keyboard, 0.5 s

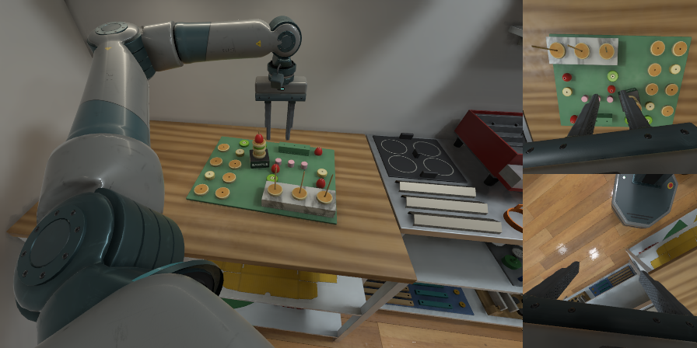R 463 340 19, 0 100 0, -68 0 73, 128. L 50 391 572, 0 100 0, -100 1 4, 46. Base. Head 47 44. Camera 578, 0 70 72, 100 0 0

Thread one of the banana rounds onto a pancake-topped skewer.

L> a87 f8 w81 q4
